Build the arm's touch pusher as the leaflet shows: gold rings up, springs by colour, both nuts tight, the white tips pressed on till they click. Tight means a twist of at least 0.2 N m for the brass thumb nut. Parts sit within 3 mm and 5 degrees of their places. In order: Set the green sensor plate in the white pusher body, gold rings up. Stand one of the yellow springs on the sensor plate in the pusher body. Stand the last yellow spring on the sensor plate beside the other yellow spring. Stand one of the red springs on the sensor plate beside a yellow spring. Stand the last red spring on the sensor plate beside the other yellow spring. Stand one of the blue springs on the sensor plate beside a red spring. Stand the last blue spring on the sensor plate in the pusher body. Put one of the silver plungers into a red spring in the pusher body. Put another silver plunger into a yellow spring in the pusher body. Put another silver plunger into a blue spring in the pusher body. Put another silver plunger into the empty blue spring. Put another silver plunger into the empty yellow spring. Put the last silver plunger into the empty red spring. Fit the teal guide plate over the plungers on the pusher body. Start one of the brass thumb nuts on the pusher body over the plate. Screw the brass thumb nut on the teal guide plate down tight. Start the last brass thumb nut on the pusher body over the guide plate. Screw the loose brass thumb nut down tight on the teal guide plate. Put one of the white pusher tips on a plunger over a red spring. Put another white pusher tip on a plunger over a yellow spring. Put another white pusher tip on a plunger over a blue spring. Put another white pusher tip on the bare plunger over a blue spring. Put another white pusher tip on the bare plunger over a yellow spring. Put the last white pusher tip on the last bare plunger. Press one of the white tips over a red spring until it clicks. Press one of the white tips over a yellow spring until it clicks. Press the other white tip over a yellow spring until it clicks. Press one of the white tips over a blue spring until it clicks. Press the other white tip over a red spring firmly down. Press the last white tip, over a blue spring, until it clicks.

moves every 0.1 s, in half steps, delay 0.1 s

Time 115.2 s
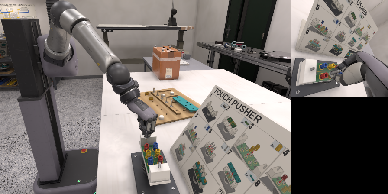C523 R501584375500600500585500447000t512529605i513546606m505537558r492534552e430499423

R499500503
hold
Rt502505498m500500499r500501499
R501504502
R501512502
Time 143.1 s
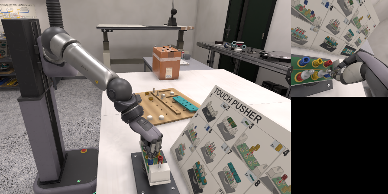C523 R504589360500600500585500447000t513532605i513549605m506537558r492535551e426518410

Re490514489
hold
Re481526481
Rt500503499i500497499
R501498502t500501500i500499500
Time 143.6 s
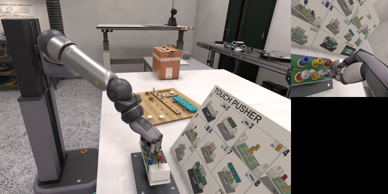C523 R504589359500600500585500447000t513532605i513549605m506537558r492535551e423521407

Rt500499500i500501500
Rt500498500i500503500
Rt500496500i500504500
Rt500493500i499506500m500500501r500500501
Rm500500502r500499503
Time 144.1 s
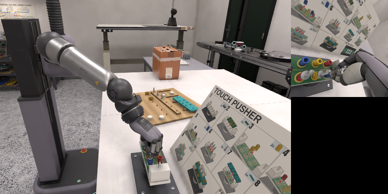C523 R504590359500600500585500447005t513527605i513553606m506537558r492535551e423522407

Rr500499504
Rm500500502
Rr500500502
Rm500500502
hold
R499492503
R499478503
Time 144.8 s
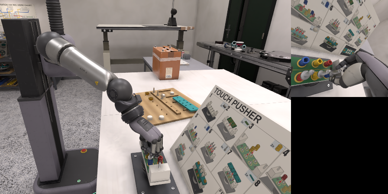C523 R504589359500600500585500447010t513523605i512556606m506537562r492534555e423521407

R501462510
R508448529
R516448556
R529464587500498500500
R537486610
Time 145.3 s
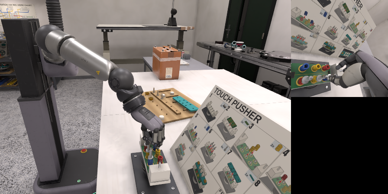C523 R506581366500600500585500447010t513523605i512556606m506537562r492534555e423512411

R540500619
R541504623
R542504623502498499500
R540504624
R538504625
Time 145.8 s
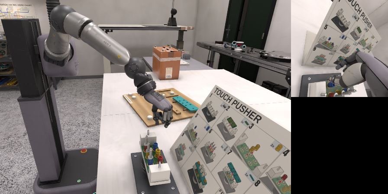C523 R515581392500600500585500448010t513523605i512556606m506537562r492534555e434499427

R536502625500498500500
R534504626
R530504625500498500500
R526504627
R521504626500498500500
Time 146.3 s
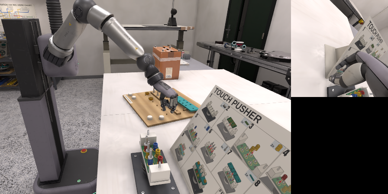C523 R523582420500600500586500449010t513523605i512556606m506537562r492534555e445493449

R518506627
R516506628500498500500
R511508628
R507506629502498499500
R503508628e500506583
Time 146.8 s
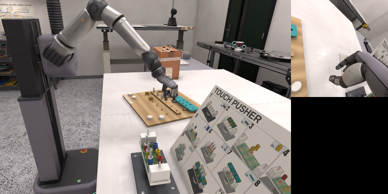C523 R527584448500600500586500450010t513523605i512556606m506537562r492534555e449493472

R499508630500498500500e495508580
R495508629500498500500
R493508630
R492508628500498500500
R492508628
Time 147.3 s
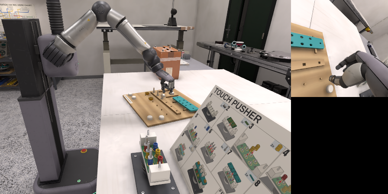C523 R526586477500600500587500451010t513523605i512556606m506537562r492534555e447495491

R490508629e488520562
R491514624500498500500e494522544
R491528613e506528530
R494540591e517532517
R497550556e522534507
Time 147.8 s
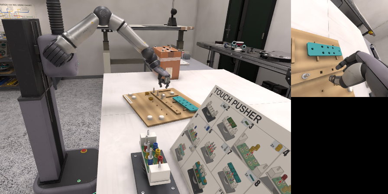C523 R525590505500600500588500452010t513523605i512556606m506537562r492534555e446501501

R499544528e520530503
R499528509
hold
hold
hold
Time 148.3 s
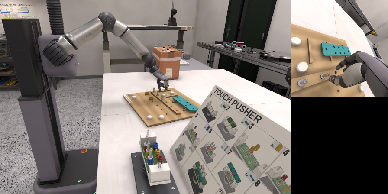C523 R525597510500600500588500452010t513523605i512556606m506537562r492534555e449505501

R498498501
hold
R497498499
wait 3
R498522501e510514499
R499546503502498499500e518528498
R499558503e524538496
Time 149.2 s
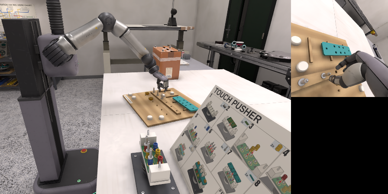C523 R524601510500600500588500452010t513523605i512556606m506537562r492534555e450507501

R499552503e521534495
R498532501500500500500e514524497
R498514501
hold
R498500501
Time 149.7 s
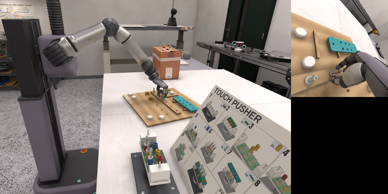C523 R524608510500600500588500453010t513523605i512556606m506537562r492534555e453512500

hold
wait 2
Rt500506500i501494500
hold
Rt500506500i501494500
Rt500506500i501494500
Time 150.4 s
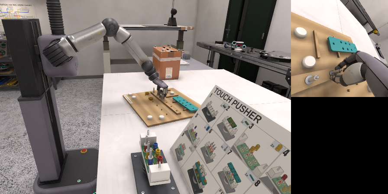C523 R524608510500600500588500453002t513529605i513550606m506537562r492534555e453512501

Rt500506500i500494500
Rt500503499i500493499
Rt500505498i500495498
Rt500506498i501495498m500500498r500500498
R498490501m500500497
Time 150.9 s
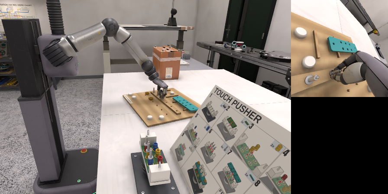C523 R524608510500600500588500453000t512531605i513547606m506537561r492534555e453512501

R498474501t501506498r500500498e502482480
R497454491i501495498m500500498r500500498e499466466
R496436470
R491434439
R487444409500502500500
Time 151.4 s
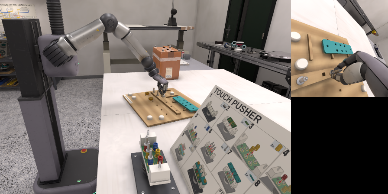C523 R524597503500600500588500453000t512531605i514548606m506537558r492534552e452503494

R482458390
R483464379
R481466375
R481466375498502501500
R481468375
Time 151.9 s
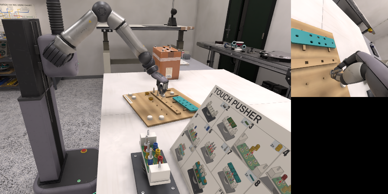C523 R521590478500600500588500452000t512531605i514548606m506537558r492534552e447493483

R481470375500504500500
R481472375
R481474375
R483478374498502501500e482486407
R482482373
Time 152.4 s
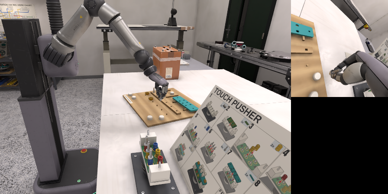C523 R517584450500600501587500450000t512531605i514548606m506537558r492534552e443488466

R482484373
R481486373500502500500
R481488373
R482490373
R482492373498502501500e456534386
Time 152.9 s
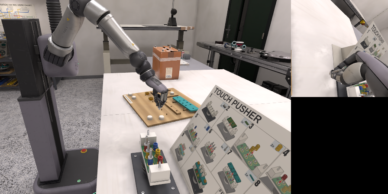C523 R514581421500600501586500449000t512531605i514548606m506537558r492534552e436489441

R482496373e453542391
R483498374497502499500e451552398
R482498373499502498500e453558410
R482500377500502500500e465556430
R481500381500502500500e478550450
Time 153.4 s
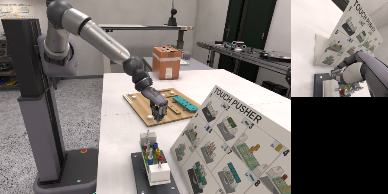C523 R510581392500600501585500448000t512531605i514548606m506537558r492534552e426501419

R484506402498502501500e492544465
R490520431e500540475
R495524462
R497516484
hold
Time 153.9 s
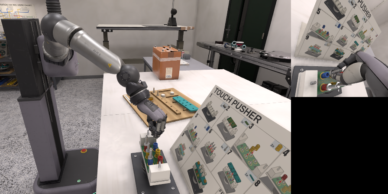C523 R508585377500600500585500447000t512531605i514548606m506537558r492534552e425509414

hold
hold
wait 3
R501498504
hold
hold
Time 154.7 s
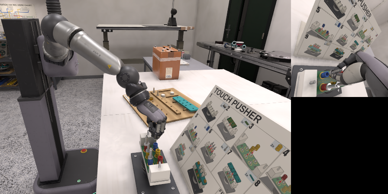C523 R508585377500600500585500447000t512531605i514548606m506537558r492534552e426508414

R499498503
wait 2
R499508503
R498518501t502505499m500500499r500501499
R498524501
R500522500
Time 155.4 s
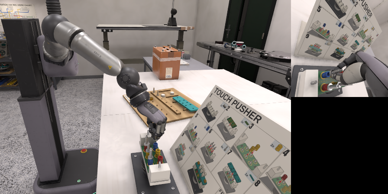C523 R508587377500600500585500447000t513531605i514548606m506537558r492535551e427509414

R499516503
hold
R499500503
hold
hold
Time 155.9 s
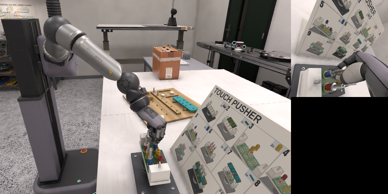C523 R508590377500600500585500447000t513531605i514548606m506537557r492535551e427510414

hold
Re490512489
hold
Rt500502499i500497499e486518484
Rt500499500i500499500
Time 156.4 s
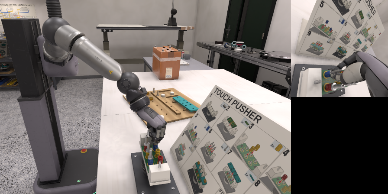C523 R508590377500600500585500447000t513531605i514548606m506537557r492535551e426512412

Rt500499500i500502500
Rt500498500i500503500
Rt500496500i499504500
Rt500493500i499507500m500500501r500500501
Rm500500502r500499503
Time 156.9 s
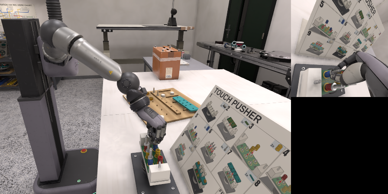C523 R508590377500600500585500447004t513527605i513551606m506537557r492535551e425513411

Ri500503500r500499503
Rm499500502r500499503
hold
Rm500500502
Rm500500502
R499490503
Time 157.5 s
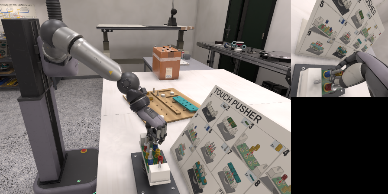C523 R508590377500600500585500447011t513523605i513556606m505537561r492534555e425513411

R499476503m500500501
R501458515
R502446535
R505454568
R507474597
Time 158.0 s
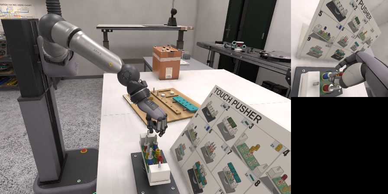C523 R509582382500600500585500447011t513523605i513556606m505537562r492534555e424505415

R509496620500498500500
R509508628
R510512630
R508512631502498499500
R508512631
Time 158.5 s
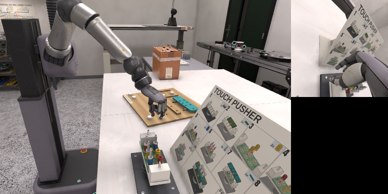C523 R511583409500600500585499448011t513522605i513556606m505536562r492534555e436491438

R508512631t500501500
R508512631501498502500
R507512629
R507510629500498500500
R507510629
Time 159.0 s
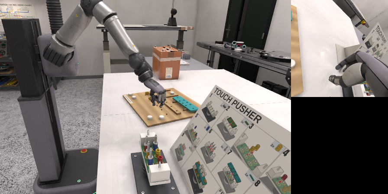C523 R513585438500600500586500449010t513523605i513556606m505536562r492534555e444488468

R507510629500498500500
R507512629
R509510628
R509510628500498500500e492512562
R508510631e492514554
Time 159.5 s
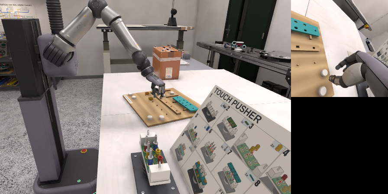C523 R515588467500600500586500450010t513523605i513556606m505536562r492534555e443491489

R508510631502498499500
R507510629502498499500
R509510628e499522539
R507512629500498500500e508522523
R507512629e520524508
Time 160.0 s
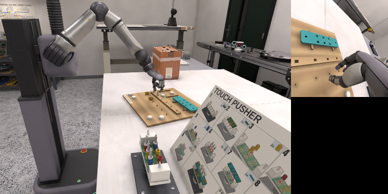C523 R517591496500600500587500451010t513523605i513556606m505536562r492534555e443495498

R508510624500498500500e527528499
R510508619e532536495
R508514599e532540495
R505526568502498499500e531542498
R503528537e523532498
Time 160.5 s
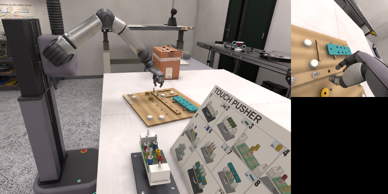C523 R519595521500600500588500452010t513523605i513556606m505536562r492534555e449503498

R500518517e513518500
Re504506501
hold
hold
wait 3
R497498499
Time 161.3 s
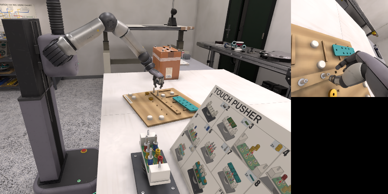C523 R519597523500600500588500452010t513523605i513556606m505536562r492534555e451505498

hold
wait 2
R499522503
R499546504e515534507
R499558503e522542503
R500552500e520538502
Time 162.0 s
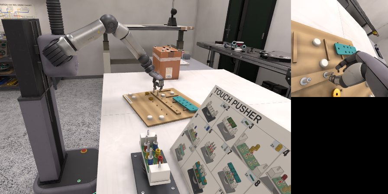C523 R519603523500600500588500452010t513523605i513556606m505536562r492534555e453510499

R500532500499500498500e511524502
R498516501
hold
hold
R498498501
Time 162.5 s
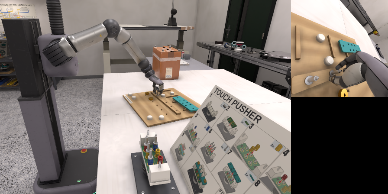C523 R519608523500600500588500452010t513523605i513556606m505536562r492534555e454513499

Rt499505500i500495500
Rt499506500i500494500
Rt500506500i501493500
Rt500506500i501493500
Rt501506500i501493500
Rt500502499
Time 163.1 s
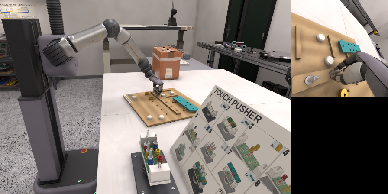C523 R519608523500600500588500452000t512530605i514548607m505537562r492534555e454513499

Rt501506498i501494498m500500499
Rm500500498r500500498
R498496501m500500497
R498484501r500500497
R499466496
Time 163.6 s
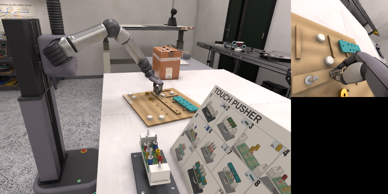C523 R519607523500600500588500452000t513530605i514547606m505537559r492534553e454512499

R498446482m500500498r500501498
R494434460
R494444428500502500500
R492460399e488446441
R490472383e487450434
